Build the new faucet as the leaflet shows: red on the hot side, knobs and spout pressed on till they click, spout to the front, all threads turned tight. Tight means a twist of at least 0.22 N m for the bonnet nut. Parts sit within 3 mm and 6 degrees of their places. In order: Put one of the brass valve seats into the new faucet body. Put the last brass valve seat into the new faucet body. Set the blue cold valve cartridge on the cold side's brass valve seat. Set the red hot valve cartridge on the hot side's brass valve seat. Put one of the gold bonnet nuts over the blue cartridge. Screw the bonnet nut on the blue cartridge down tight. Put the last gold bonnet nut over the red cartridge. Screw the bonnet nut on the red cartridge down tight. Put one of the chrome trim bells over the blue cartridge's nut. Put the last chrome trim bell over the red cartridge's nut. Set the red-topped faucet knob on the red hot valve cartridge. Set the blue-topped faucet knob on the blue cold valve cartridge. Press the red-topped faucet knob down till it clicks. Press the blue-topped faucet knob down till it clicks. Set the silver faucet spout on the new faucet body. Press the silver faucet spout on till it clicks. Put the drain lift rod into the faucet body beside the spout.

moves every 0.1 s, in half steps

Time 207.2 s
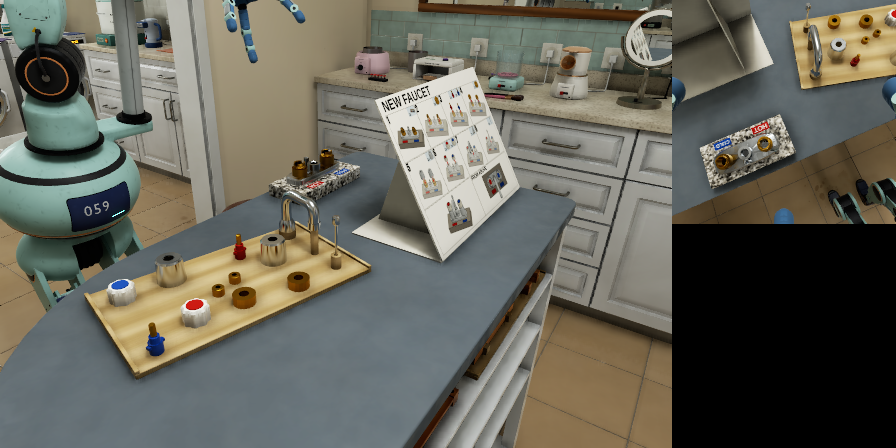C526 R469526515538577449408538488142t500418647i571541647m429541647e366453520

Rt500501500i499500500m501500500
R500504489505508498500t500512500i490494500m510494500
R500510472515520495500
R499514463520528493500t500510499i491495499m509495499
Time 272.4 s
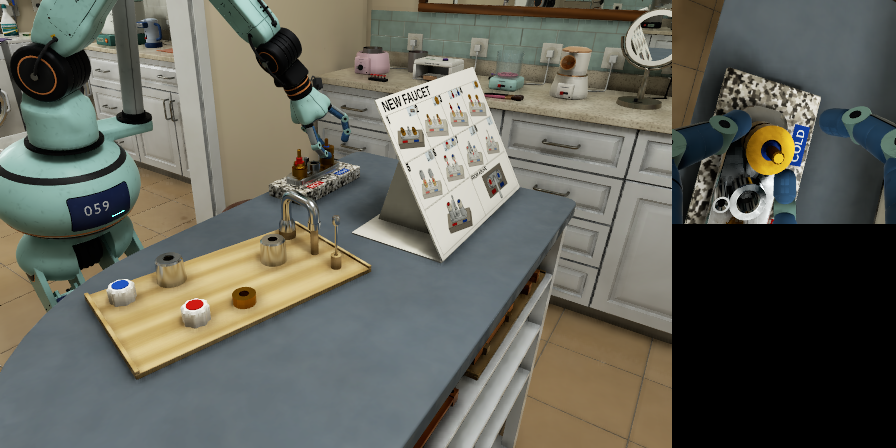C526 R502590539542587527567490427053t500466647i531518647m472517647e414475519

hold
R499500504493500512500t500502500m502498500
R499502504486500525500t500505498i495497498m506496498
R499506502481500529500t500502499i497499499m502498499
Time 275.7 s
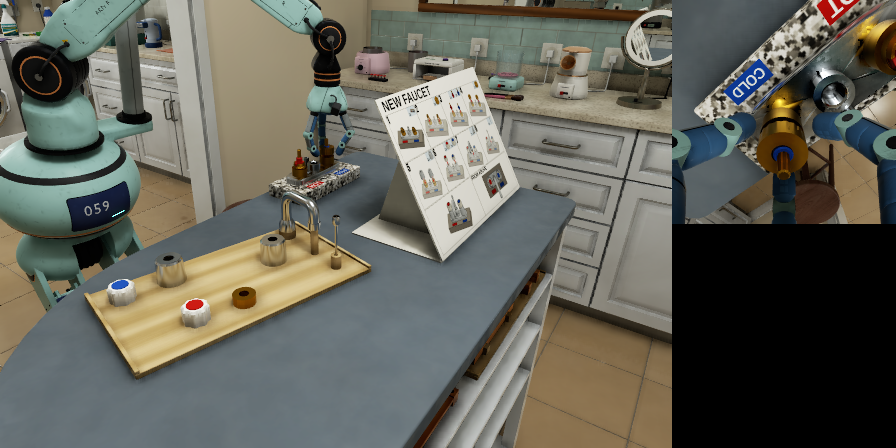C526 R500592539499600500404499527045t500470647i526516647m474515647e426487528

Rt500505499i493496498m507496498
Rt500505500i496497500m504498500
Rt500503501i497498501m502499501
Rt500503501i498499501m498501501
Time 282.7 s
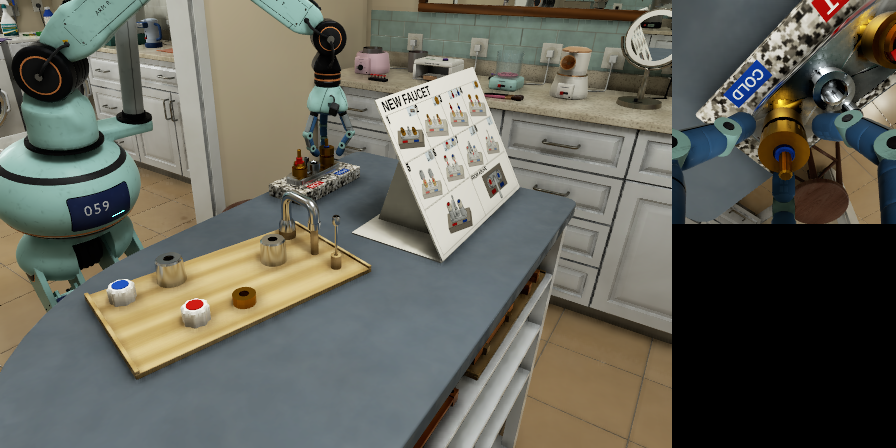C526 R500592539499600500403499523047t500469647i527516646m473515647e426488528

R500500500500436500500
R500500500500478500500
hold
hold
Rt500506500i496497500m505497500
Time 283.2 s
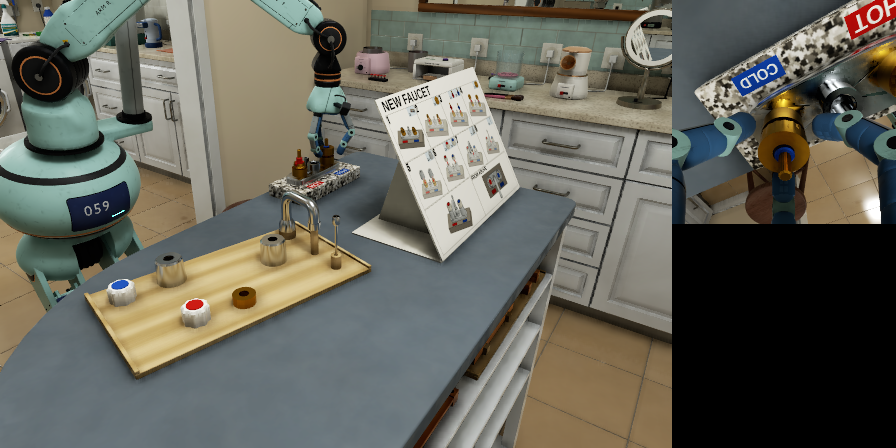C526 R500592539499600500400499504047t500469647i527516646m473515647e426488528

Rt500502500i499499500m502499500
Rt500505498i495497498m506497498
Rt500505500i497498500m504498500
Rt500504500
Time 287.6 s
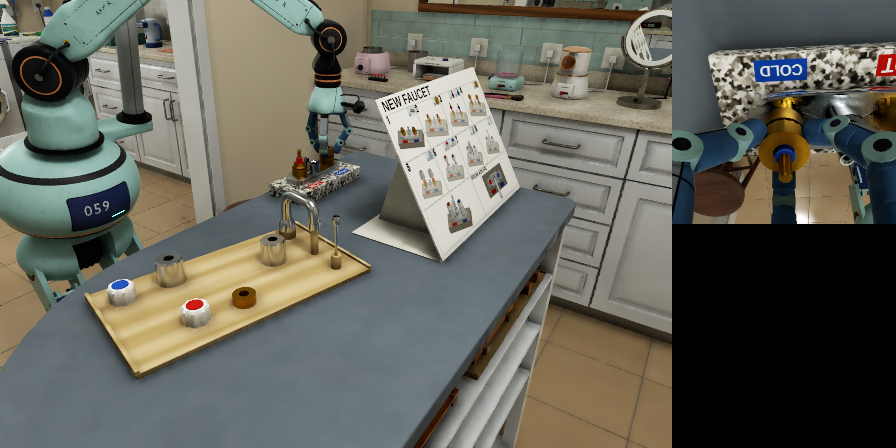C526 R500593540499600500408499462030t500477646i520512646m480512646e426488529

R500500500500492500500t500499500i501500500m499500500
R500500500502454501500t500497500i503502500m497501500
R500500500502412501500t500495500i504502500m496502500
R498500499502394501500t500492500i507503500m494504500
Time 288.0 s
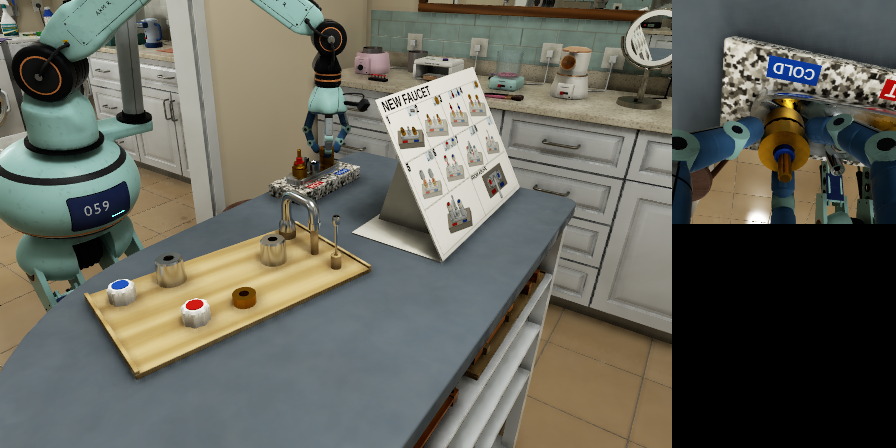C526 R500593539499600500426499433037t500474646i522513646m477513647e426488528

R498500499502390501500t500494500i505502500
R500500500502392501500t500497500m498502500
R500500500502390501500
R500500500502388501500
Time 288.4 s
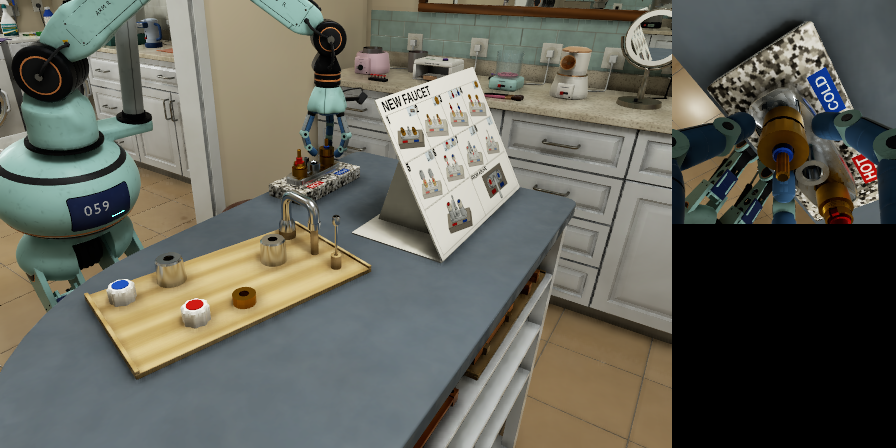C526 R500593539499600500500500400047t500468646i527515646m473516647e426488529

R500500500502392501500
R500500500502392501500
R500500500502390501500
R500500500502392501500
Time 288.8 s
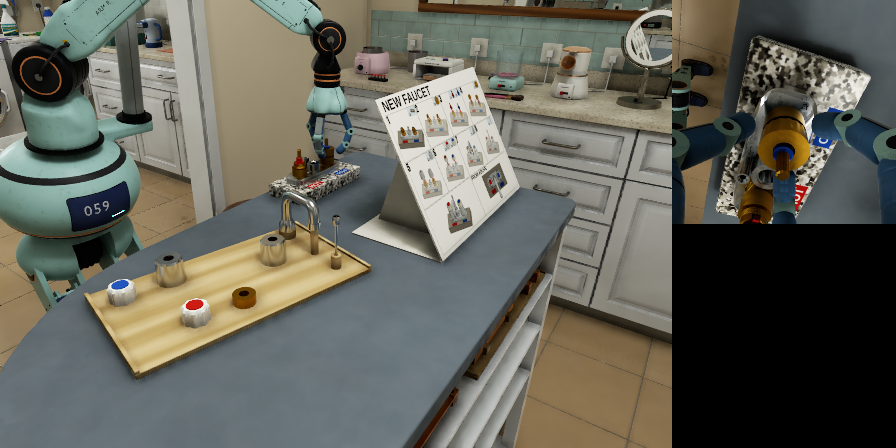C526 R500593539499600500575500433047t500468646i527515646m473516647e426487529

R500500500502392501500
R500500500502392501500
R500500500501392503500
R500500500501390503500
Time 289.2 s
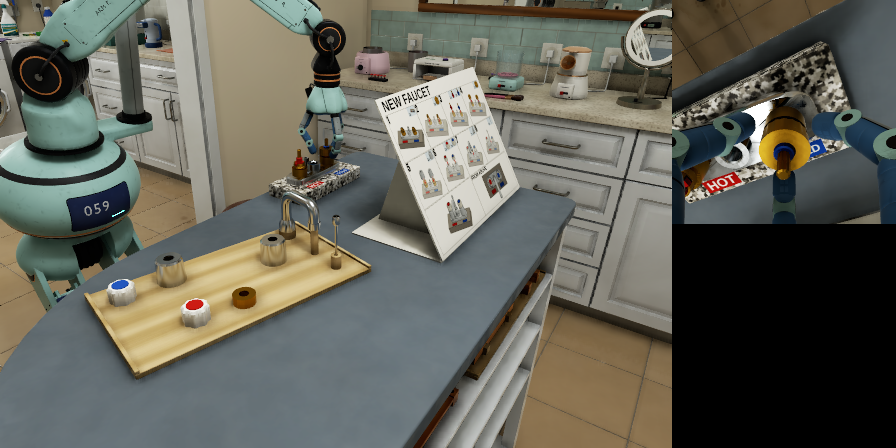C526 R500593539499600500600501509047t500468646i527515646m473516647e426488528

R502500501502388501500
R500500500502390501500
R500500500502392501500
R500500500502392501500
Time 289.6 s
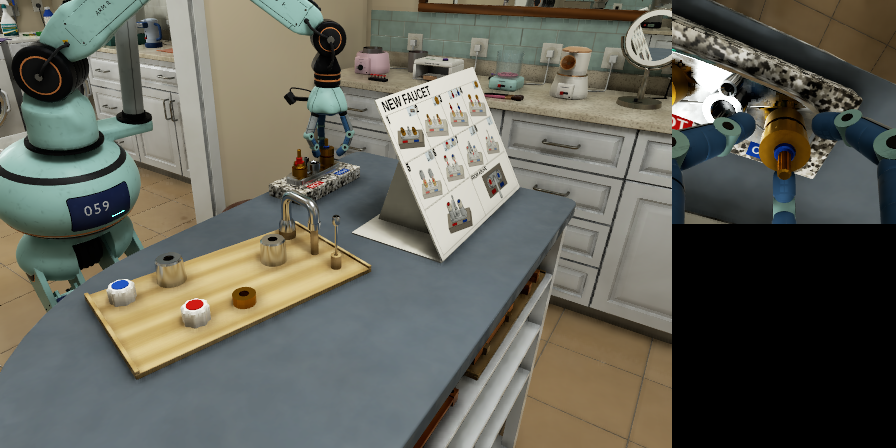C526 R500593539499600500560501580047t500468646i527515646m473516647e426488528

R500500500502388501500
R500500500502390501500
R500500500502390501500
R500500500502392501500
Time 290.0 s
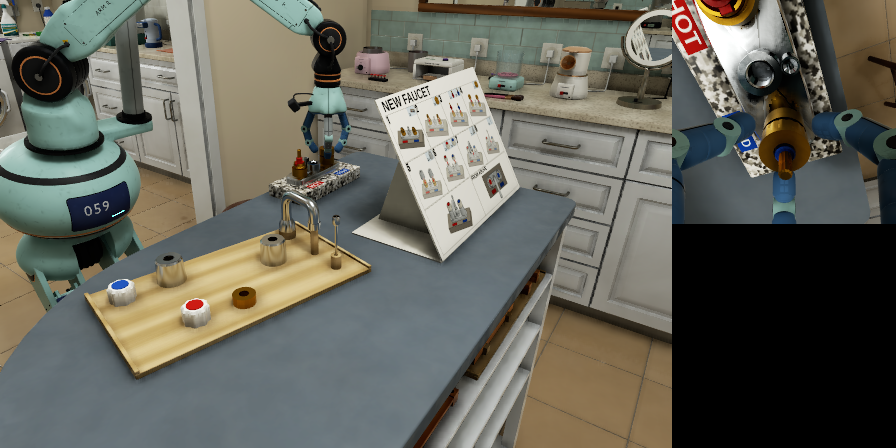C526 R500593539499600500480500598047t500468646i527515646m473516647e426488528

R500500500502390501500
R500500500502390501500
R500500500502390501500
R500500500502392501500
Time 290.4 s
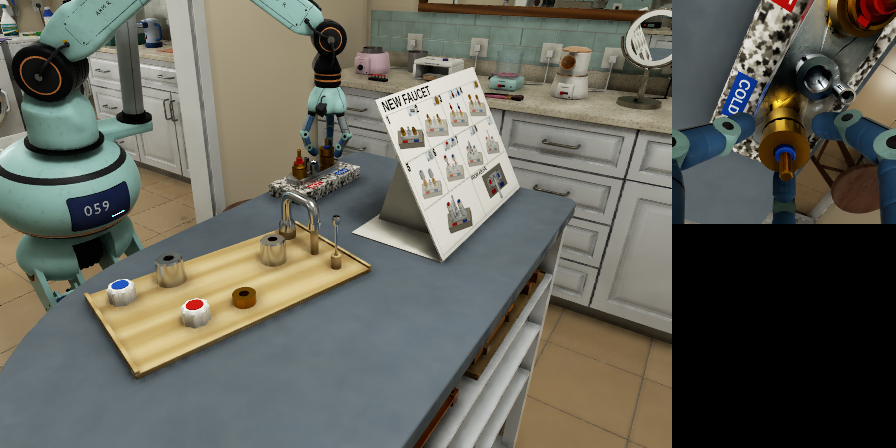C526 R500593539499600500414499551047t500468646i527515646m473516647e426488528

R500500500502398501500
R500500500500436500500
R500500500500476500500
hold
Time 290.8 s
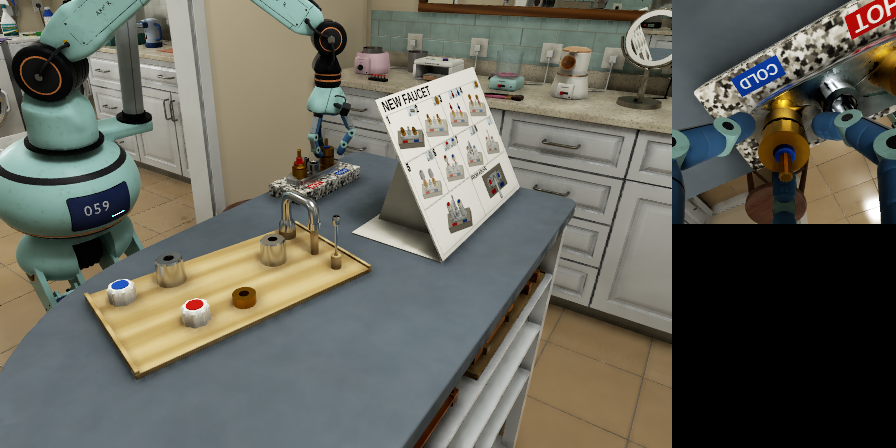C526 R500593540498600500400498504047t500468646i527515646m473516647e426488529

hold
Rt500505500i495498500m505497500
Rt500501500i499500500m502499500
Rt500504499i494497498m506496498
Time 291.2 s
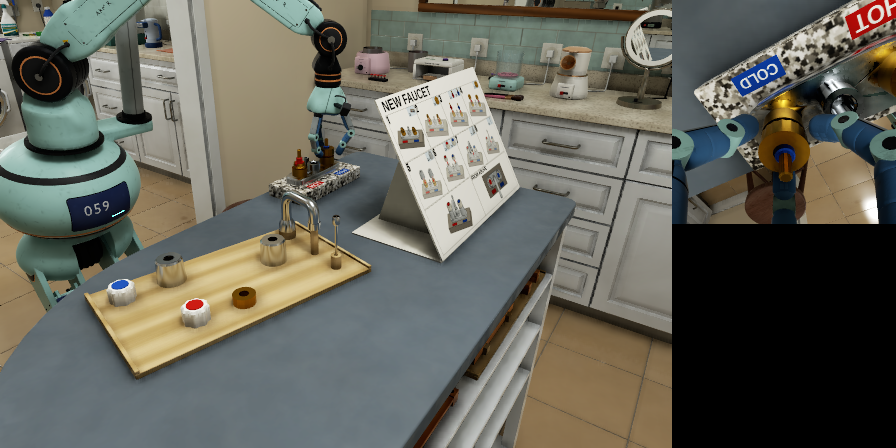C526 R500593539498600500400498504042t500471646i525515646m476514647e426488529

Rt500504500i496498500m504497500
hold
Rt500503501i498499501m503499501
Rt500504500i497498500m499501500
Rt500501500i499499500m503499499
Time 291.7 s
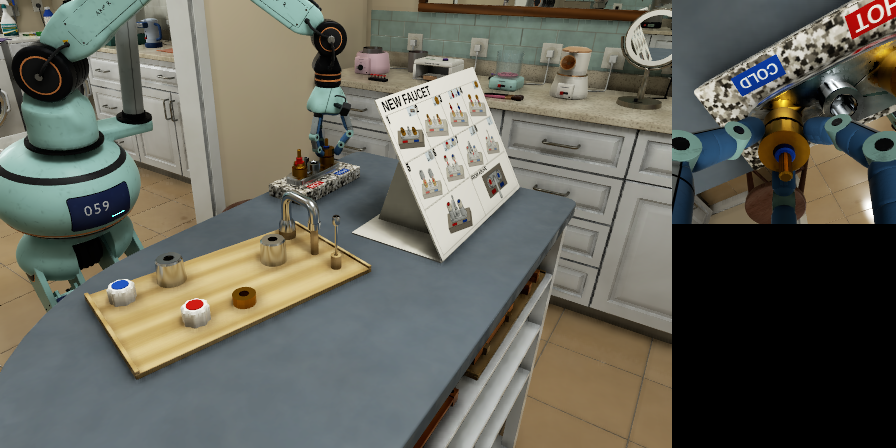C526 R500593539498600500400498504033t500476647i521512646m478512647e426488529

Rt500504498i495497498m507496497
Rt500504498i493496497m509495496
R500500500500508500500t500506498i492495497m509495497
R500500500498546499500
R500500500498588499500i493496497
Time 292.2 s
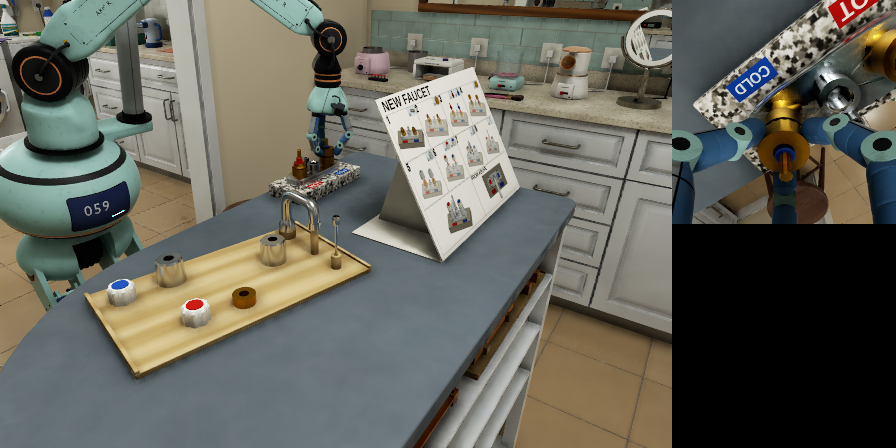C526 R500593540499600499404499528030t500477646i520511646m480512646e426488529

R500500500499606497500i492497497m508494497
R500500500498608499500t500507497i490497496m509493496
R500500500498610499500i489496495m510492495
R500500500498610499500t500508497
